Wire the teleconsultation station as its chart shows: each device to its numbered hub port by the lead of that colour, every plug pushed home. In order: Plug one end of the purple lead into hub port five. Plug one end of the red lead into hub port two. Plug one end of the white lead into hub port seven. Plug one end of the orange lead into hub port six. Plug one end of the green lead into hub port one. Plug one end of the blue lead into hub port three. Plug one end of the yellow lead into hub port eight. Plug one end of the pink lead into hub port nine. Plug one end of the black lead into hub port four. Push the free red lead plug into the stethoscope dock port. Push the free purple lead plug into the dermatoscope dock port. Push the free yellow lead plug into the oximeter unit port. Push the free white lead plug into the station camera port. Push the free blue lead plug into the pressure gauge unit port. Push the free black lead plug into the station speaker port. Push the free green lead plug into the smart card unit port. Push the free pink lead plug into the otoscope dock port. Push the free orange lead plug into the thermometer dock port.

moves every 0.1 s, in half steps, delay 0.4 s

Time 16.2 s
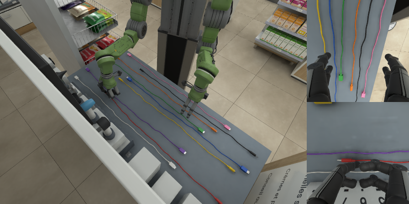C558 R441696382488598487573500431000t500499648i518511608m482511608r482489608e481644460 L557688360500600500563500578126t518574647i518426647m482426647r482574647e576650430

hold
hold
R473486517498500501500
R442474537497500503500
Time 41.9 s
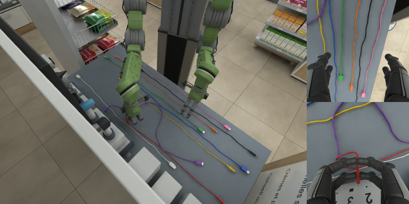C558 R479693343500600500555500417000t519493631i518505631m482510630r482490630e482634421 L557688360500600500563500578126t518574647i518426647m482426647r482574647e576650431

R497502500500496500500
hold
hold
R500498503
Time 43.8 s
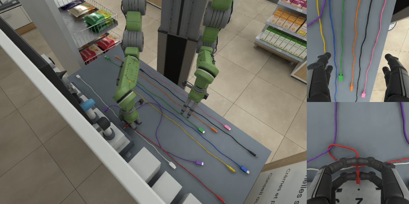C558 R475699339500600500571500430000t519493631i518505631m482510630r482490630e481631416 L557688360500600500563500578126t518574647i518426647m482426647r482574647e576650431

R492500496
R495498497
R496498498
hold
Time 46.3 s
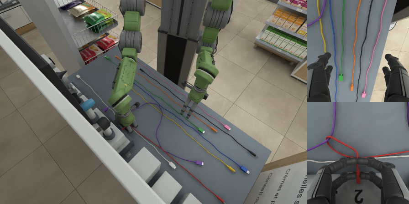C558 R471699334500600500573500431000t519493631i518505631m482510630r482490630e479628411 L557688360500600500563500578126t518574647i518426647m482426647r482574647e576650431

Rt499502495i500496493m500493495r500507495
Rt500493499i500509499m500504500r500496500
R498500501t500491501i500511500m500506501r500494501
Rt500491502i500511501m500506501r500494501
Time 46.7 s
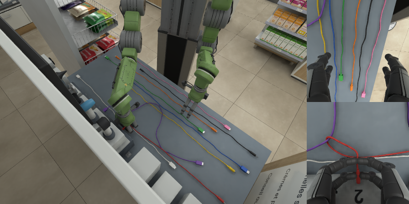C558 R471699334500600500573500431000t519493631i518505631m482510630r482490630e479628411 L557688360500600500563500578126t518574647i518426647m482426647r482574647e576650431

Rt500496501i500505501
R500496503t500499500m500501500r500499500
R501488504t500501500i500499500
R505476506i500499500
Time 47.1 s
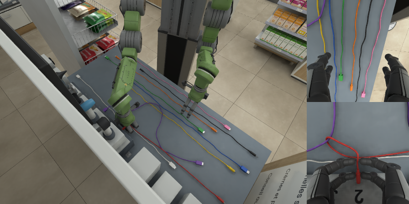C558 R471699334500600500573500431011t518486630i518513630m482514630r482486630e479628411 L557688360500600500563500578126t518574647i518426647m482426647r482574647e576650431

R508462509
R507454518500502500500t500497500i500503500m500503500r500497500
R500456544500514500500t500494500i500506500m500506500r500494500
R487468573503526500500
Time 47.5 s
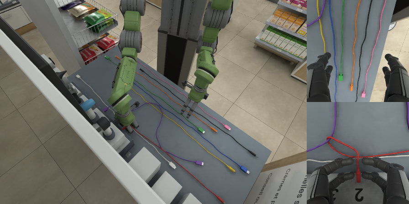C558 R471697334500600500573500431016t518484631i518516630m482516631r482484630e479628411 L557688360500600500563500578126t518574647i518426647m482426647r482574647e576650431

R467484586503534500500
R450494585502536499500
R437500580502536499500
R430502575503536500500
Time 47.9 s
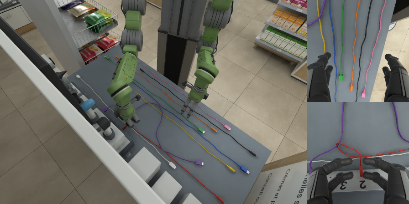C558 R472689341500600499568499427023t518480631i518519630m482520631r482480630e480630416 L557688360500600500563500578126t518574647i518426647m482426647r482574647e576650431

R425502572503538500500
R425502572503538500500
R427500572501536502500
R427500572501536502500
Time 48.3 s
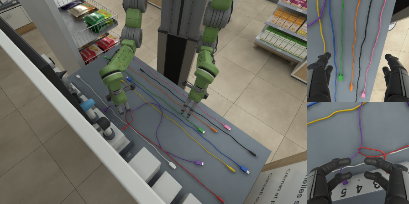C558 R461687357500600499547499412027t518478631i518522630m482522631r482478630e477637431 L557688360500600500563500578126t518574647i518426647m482426647r482574647e576650431

R427500572501536502500
R426500574503536500500
R426500571503536500500
R428500570501536502500e491496523 Le499502498
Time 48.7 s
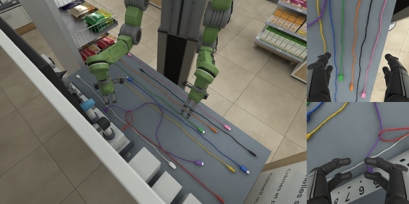C558 R445687372500600499522499403027t518478631i518522630m482522631r482478630e475640441 L557688360500600500563500578126t518574647i518426647m482426647r482574647e576650431

R426500571501536502500
R430500573501536502500
R429498571501536502500
R429500571501536502500
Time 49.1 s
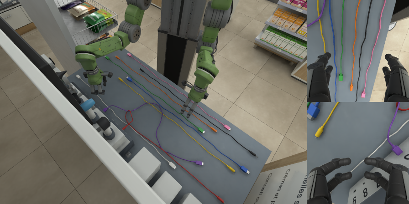C558 R430687387501600500496500400027t518478631i518522630m482522631r482478630e473641448 L557688360500600500563500578126t518574647i518426647m482426647r482574647e576650431

R428500570501536502500
R428504570501536502500
R425516557501536502500
R425530544501534502500
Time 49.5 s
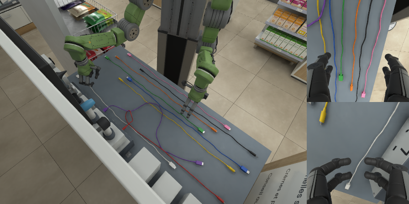C558 R414687402500600500470500405027t518478631i518522630m482522631r482478630e470641452 L557688360500600500563500578126t518574647i518426647m482426647r482574647e576650431

R433530526501528502500
R449524513501522502500
R473512504
R491502502500504503500
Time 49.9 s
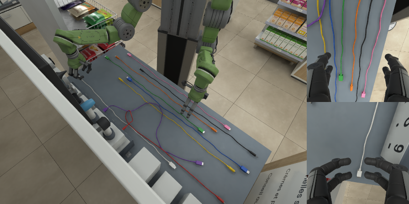C558 R398690414500600500446500416027t518478631i518522630m482522631r482478630e464641453 L557688360500600500563500578126t518574647i518426647m482426647r482574647e576650431

hold
hold
hold
hold
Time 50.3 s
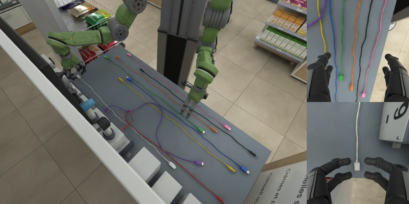C558 R388695417501600501435501424027t518478631i518522630m482522631r482478630e457640452 L557688360500600500563500578126t518574647i518426647m482426647r482574647e576650431

R503500500
hold
hold
hold
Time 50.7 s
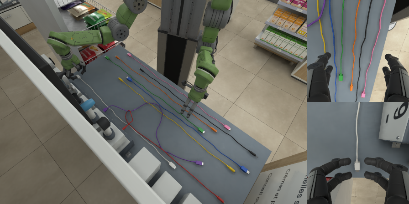C558 R389694417500600500435500424027t518478631i518522630m482522631r482478630e457640452 L557688360500600500563500578126t518574647i518426647m482426647r482574647e576650431

hold
R503498500
hold
R503498500
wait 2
R505514503
R508528504499500498500
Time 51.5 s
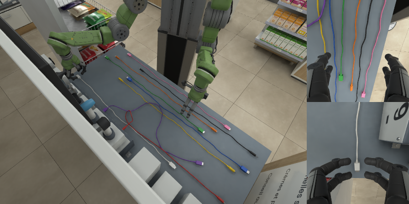C558 R389695417500600500435500424027t518478631i518522630m482522631r482478630e457640452 L557688360500600500563500578126t518574647i518426647m482426647r482574647e576650431

R507540502
R506542501t500505500i500497500m500497500r500503500
R503538500t500507500i500495500m500495500r500505500
R501528502m500495500r500505500
R503516503i500495500m500495500r500505500
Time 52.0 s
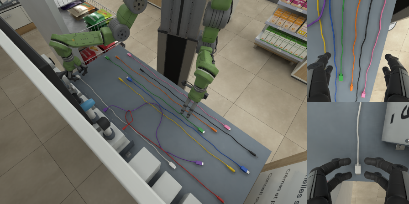C558 R390699417501600500435500424027t518478631i518522630m482522631r482478630e458641452 L557688360500600500563500578126t518574647i518426647m482426647r482574647e576650431

Rt500502500i500495500m500495500r500505500
R504502502i500495500m500495500r500505500
Rt500502500i500495500m500501500r500500501
Rt500503500i500495500m500501500r500499500
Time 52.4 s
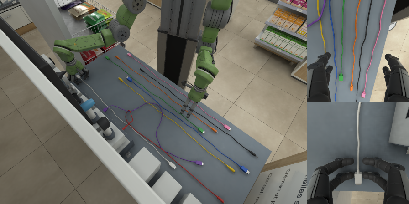C558 R390706417501600500435500424016t518485631i518517630m482517630r482483630e458642452 L557688360500600500563500578126t518574647i518426647m482426647r482574647e576650431

Rt500504500i500495500
Ri500495500
Rt500503500i500495500
Rt500503500i500495500
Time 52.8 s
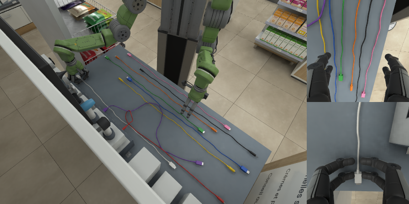C558 R390706417500600500435500424008t518487631i518511630m482516630r482485631e458642452 L557688360500600500563500578126t518574647i518426647m482426647r482574647e576650431

Rt500503500i500495500
Rt500504500i500495500
Rt500500499i500498499m500499499r500501499
Rt500507494i500487491m500487493r500513493
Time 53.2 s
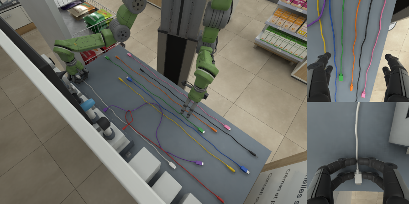C558 R390706417500600500435500424000t518491631i518507631m482516630r482484630e458642452 L557688360500600500563500578126t518574647i518426647m482426647r482574647e576650431

Rt500515488i500478482m500477485r500523485
Rt500519485i500472476m500472480r500528480
hold
hold
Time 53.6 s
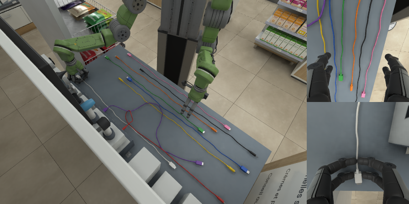C558 R390706417500600500435500424000t518491631i518506631m482516630r482484630e458642452 L557688360500600500563500578126t518574647i518426647m482426647r482574647e576650431

R503492503
R503482503
R501466502
R503454500t500519485
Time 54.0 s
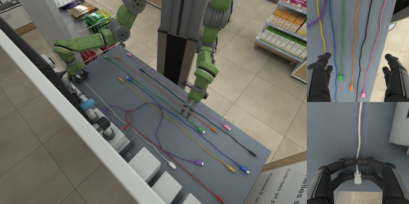C558 R390706417500600500435500424000t518492630i518505630m482513629r482485630e458642452 L557688360500600500563500578126t518574647i518426647m482426647r482574647e576650431

R519452498500488500500
R537458495500472500500r500529479
R548462492500464500500
R548462486500462500500
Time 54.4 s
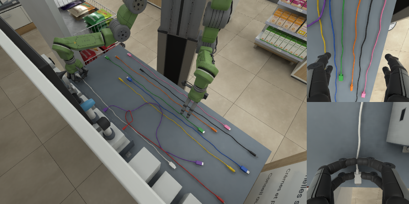C558 R390701417500600500435500424000t518492630i518504630m482513629r482485630e459642453 L557688360500600500563500578126t518574647i518426647m482426647r482574647e576650431

R545464479500462500500
R541468471502462499500
R543480464500462497500
R545492460499462498500
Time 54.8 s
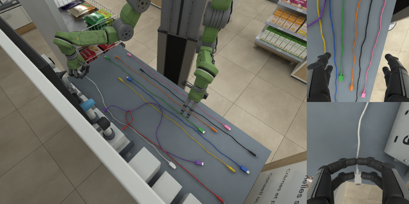C558 R397693416500600500451499413000t518492630i518505630m482514629r482486630e463642454 L557688360500600500563500578126t518574647i518426647m482426647r482574647e576650431

R548498461500462500500
R549498459500462500500
R551498461499462498500
R549498462499462498500
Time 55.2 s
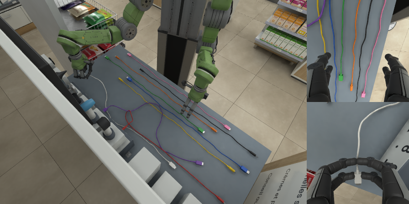C558 R407687409500600500478500403000t518492630i518505630m482514629r482486630e467641454 L557688360500600500563500578126t518574647i518426647m482426647r482574647e576650431

R549500462499462498500
R551502461499462498500
R549506462499462498500
R546512465500462500500m500472480
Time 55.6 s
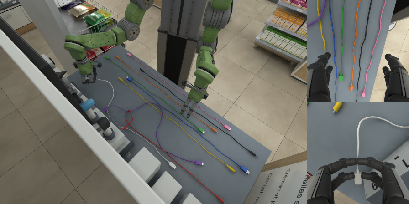C558 R417687400500600500506500400000t518492630i518504630m482514629r482486630e471641453 L557688360500600500563500578126t518574647i518426647m482426647r482574647e576650431

R537520467500462500500
R527528470499462498500
R506532472497464500500i500472476
R487532475497464500500
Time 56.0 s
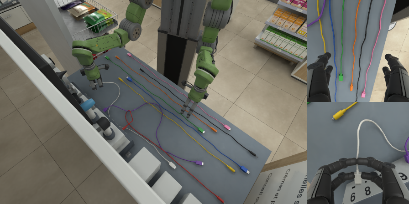C558 R427688392501600500533500406000t518492630i518504630m482514629r482486630e473641452 L557688360500600500563500578126t518574647i518426647m482426647r482574647e576650431

R481528480499468498500
R483522486500476500500m500472479
R491510492498486501500
R497502497
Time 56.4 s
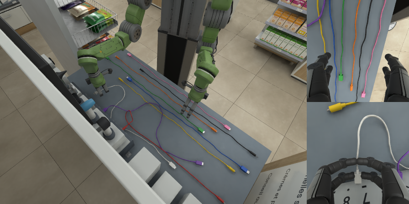C558 R431695385501600500558500418000t518492630i518504630m482513630r482485630e474641450 L557688360500600500563500578126t518574647i518426647m482426647r482574647e576650431

hold
hold
hold
hold
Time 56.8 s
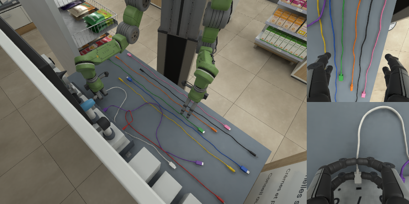C558 R428699382501600500570499428000t518492630i518504630m482513630r482485630e471641446 L557688360500600500563500578126t518574647i518426647m482426647r482574647e576650431

hold
hold
R500498503
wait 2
Rt500520484
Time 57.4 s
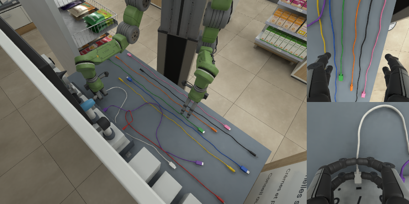C558 R428699382501600500569499428000t518492630i518504630m482513630r482485630e471641446 L557688360500600500563500578126t518574647i518426647m482426647r482574647e576650431

hold
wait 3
R501500502
hold
hold
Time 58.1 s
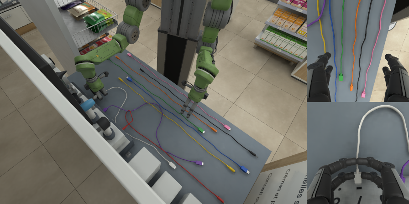C558 R428699382501600500569499428000t518492631i518504630m482513630r482485630e471641446 L557688360500600500563500578126t518574647i518426647m482426647r482574647e576650431

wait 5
R493498495501496502500
R488498489501492502500
R488498489501494502500
R492500494
R493498495
R493496495
